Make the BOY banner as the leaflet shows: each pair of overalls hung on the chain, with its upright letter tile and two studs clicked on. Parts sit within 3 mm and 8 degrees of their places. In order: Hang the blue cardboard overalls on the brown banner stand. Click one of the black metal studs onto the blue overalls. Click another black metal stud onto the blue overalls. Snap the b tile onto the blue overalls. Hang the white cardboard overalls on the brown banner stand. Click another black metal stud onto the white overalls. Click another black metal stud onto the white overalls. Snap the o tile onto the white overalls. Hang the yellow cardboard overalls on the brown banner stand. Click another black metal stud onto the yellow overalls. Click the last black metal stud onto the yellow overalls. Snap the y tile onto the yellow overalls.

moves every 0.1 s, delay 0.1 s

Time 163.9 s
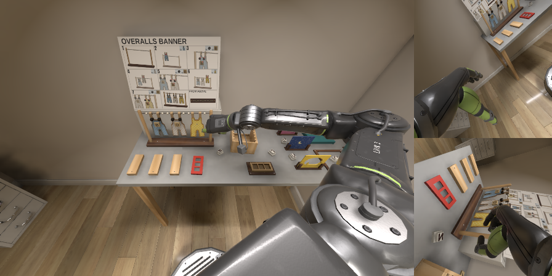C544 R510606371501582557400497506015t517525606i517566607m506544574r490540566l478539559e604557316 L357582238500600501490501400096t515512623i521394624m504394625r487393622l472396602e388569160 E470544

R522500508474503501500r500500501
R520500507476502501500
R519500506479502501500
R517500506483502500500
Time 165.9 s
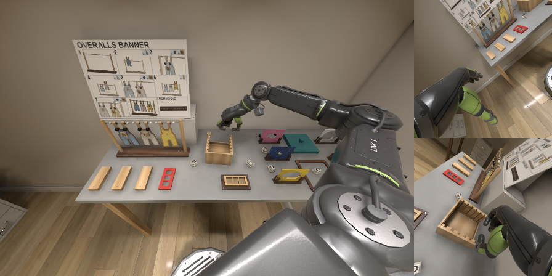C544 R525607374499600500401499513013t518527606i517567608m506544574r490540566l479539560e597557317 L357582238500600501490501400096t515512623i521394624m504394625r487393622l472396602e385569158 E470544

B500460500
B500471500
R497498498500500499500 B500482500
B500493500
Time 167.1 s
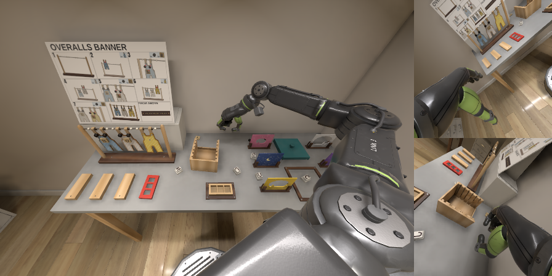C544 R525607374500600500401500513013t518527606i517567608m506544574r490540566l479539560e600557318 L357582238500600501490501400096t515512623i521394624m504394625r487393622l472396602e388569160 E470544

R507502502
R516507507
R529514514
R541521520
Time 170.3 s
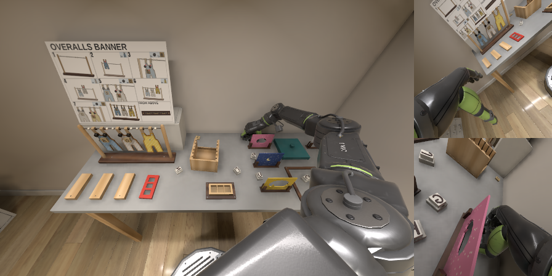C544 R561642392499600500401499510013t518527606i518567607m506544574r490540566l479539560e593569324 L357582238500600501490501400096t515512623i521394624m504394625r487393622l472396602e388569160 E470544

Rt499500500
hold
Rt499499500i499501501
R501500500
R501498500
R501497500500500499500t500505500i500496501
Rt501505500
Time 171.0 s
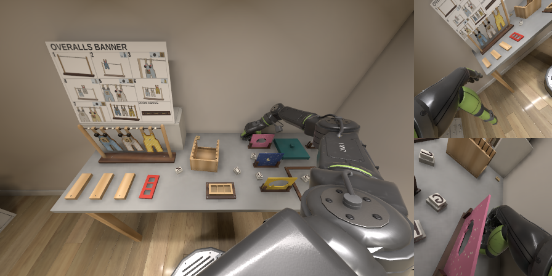C544 R561642392499600500401500510014t517526606i517567607m506544574r490540566l479539560e593569324 L357582238500600501490501400096t515512623i521394624m504394625r487393622l472396602e388569160 E470544

Ri501495500
Ri501494499
Rt500501500
Rt500502500i501495500
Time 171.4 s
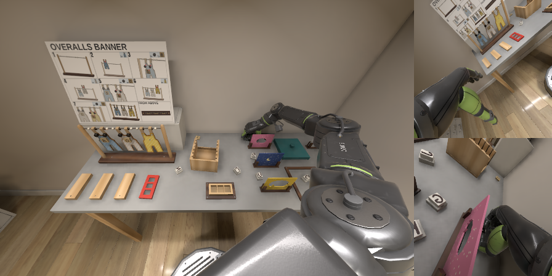C544 R561642392500600500401500510006t518531606i518560608m506544574r490540566l479539560e593568324 L357582238500600501490501400096t515512623i521394624m504394625r487393622l472396602e388569160 E470544

Rt500500499i500499499
Rt500502498i500497498m500500498r500500498l500501498
Rt501505497i501495496m500500497r500500497l500500497
Rm500500497r500500497l501500497
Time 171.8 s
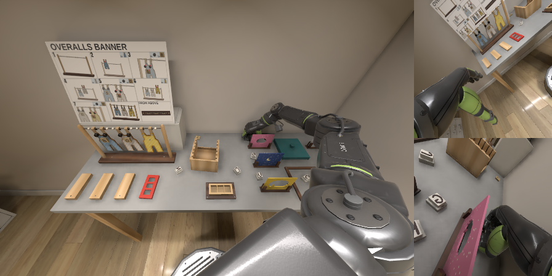C544 R561642392500600500401500510005t518531606i518559607m506544574r490540566l479539559e593568324 L357582238500600501490501400096t515512623i521394624m504394625r487393622l472396602e388569160 E470544

R500494499t500506498i501493497m500500497r500500497l501500497
R500485499i501492497m500500497r500500497
R500470499m500500497r500500497l500500498
R501453499m500500497r500500497l500500498
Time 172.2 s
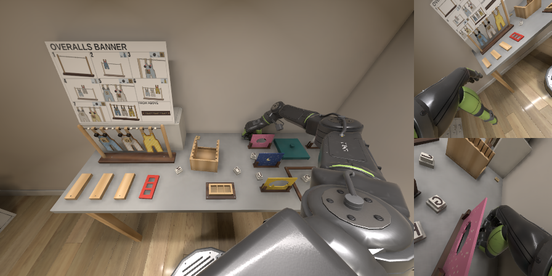C544 R561637392500600499401500510003t518533606i518559608m506544569r490540561l479539555e595566322 L357582238500600501490501400096t515512623i521394624m504394625r487393622l472396602e388569160 E470544

R497442497500501500500
R492438493500503500500m500500497r500501497l500501498
R480449483500506500500
R465470470500509500500m500500497l500501498
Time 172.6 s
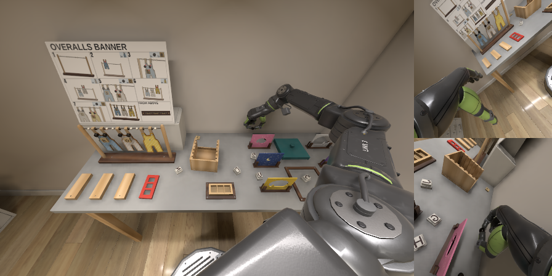C544 R559615391500600500401500512003t518533606i518559608m506544566r490540558l479540553e600559319 L357582238500600501490501400096t515512623i521394624m504394625r487393622l472396602e388569160 E470544

R454485461500511501500
R448493458500513501500m500501498r499501499l500501499
R446498456500515501500
R446499455499515501500
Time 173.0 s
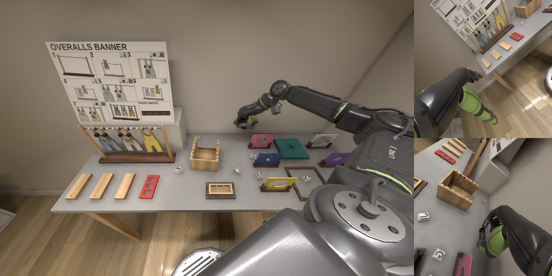C544 R541607376501600500404501529003t518533606i518559608m506544563r490541557l478541551e608556310 L357582238500600501490501400096t515512623i521394624m504394625r487393622l472396602e388569160 E470544

R446499455499516501500r500502499
R446499455499516501500e490500514
R446499455500515501500e481500523
R446499456500515501500e469501532
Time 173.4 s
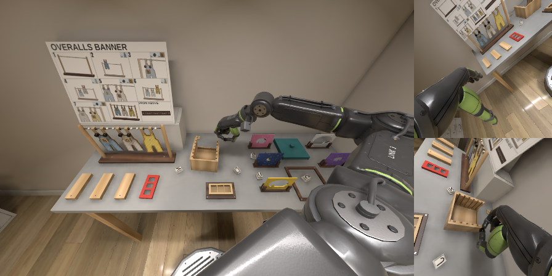C544 R517607357501600500414501551004t518533606i518559608m506545563r490543556l478541551e607556312 L357582238500600501490501400096t515512623i521394624m504394625r487393622l472396602e388569160 E470544

R449500459499514501500e461505536
R455499463500511501500
R463500470500508500500
R476500480500505500500
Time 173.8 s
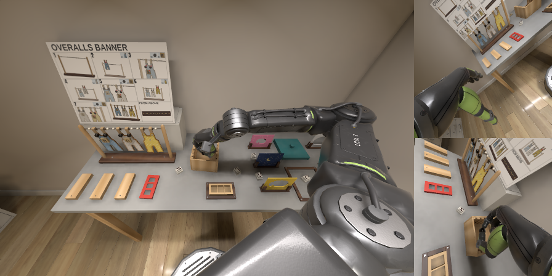C544 R495607338500600500425500566004t518533606i518559609m506545563r490543556l478541551e591558327 L358582238500600501490501400096t515512623i521394624m504394625r487393622l472396602e388569160 E470544

R485500489502500500500
R487498496505493500500
R483497500510486499500
R476496501517477498500e478497508
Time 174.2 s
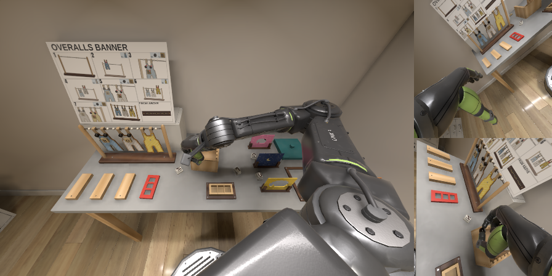C544 R485607333500600504425498566004t518533606i518559609m506545563r490543556l478541551e579560333 L358583238500600501490501400096t515512623i521394624m504394625r487393622l472396602e388569160 E470544

R470496501522470495500
R469496501525467491500t500504498i502492495
R470496501527467488500
R472496501527468485500e463485509
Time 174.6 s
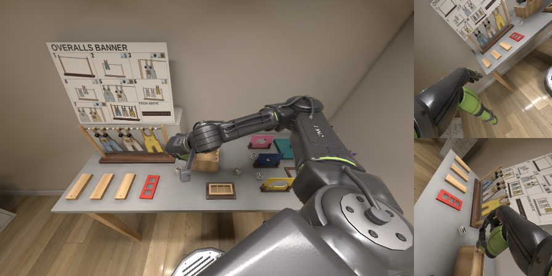C544 R473606334501594535404491527004t518533606i518559609m506545563r490543556l478541551e568559338 L358583238500600501490501400096t515512623i521394624m504394625r487393622l472396602e388569160 E470544

R474497501527470481500e459480507
R474497500527472478500e452477504
R474497500526475476500e448474500
R474498501527477473500
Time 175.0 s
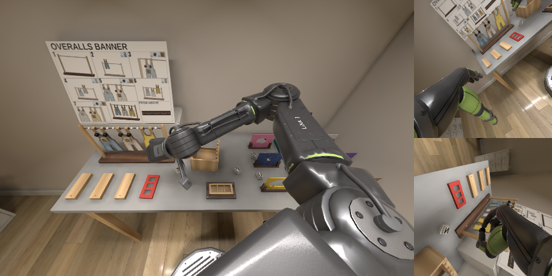C544 R460603336501571570403518482004t518533606i519559608m506545563r490543556l478541551e550550341 L358582238500600501490501400096t515512623i521394624m504394625r487393622l472396602e388569160 E470544

R474498502527480470500
R474498503527484468500
R474498505527487468500
R473498509527490467500
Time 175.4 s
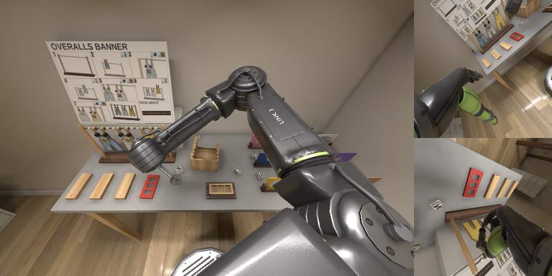C544 R447601338501536593431568474004t518533606i519559608m506545563r490543556l478541551e523539336 L358582238500600501490501400096t515512623i521394624m504394625r487393622l472396602e389569160 E470544

R474498513526494467500e442504469
R478498519524498469500e454523475
R485499522519500475500e472531485
R494500521511500486500e490526496
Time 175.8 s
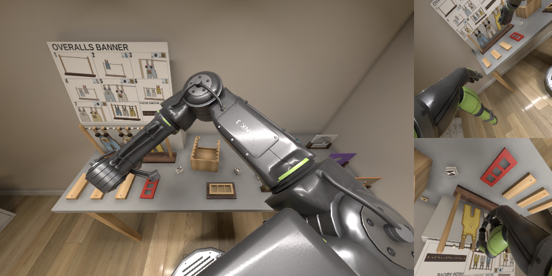C544 R436599344500497600476597503004t518533606i519559608m506545563r490543556l478541551e499541324 L358582239500600501490501400096t515512623i521394624m504394625r487393622l472396602e389569160 E470544

R500499517504500494500e500515502
R503499509e501507502
Re501503501
hold
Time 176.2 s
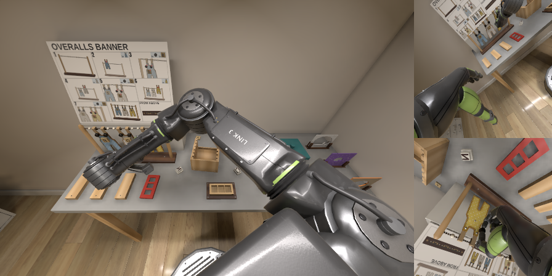C544 R434599351500488599490599512004t518533606i519559608m506545563r490543556l478541551e497548323 L358582239500600501490501400096t515512623i521394624m504394625r487393622l472396602e389569160 E470544

hold
hold
hold
R503500500
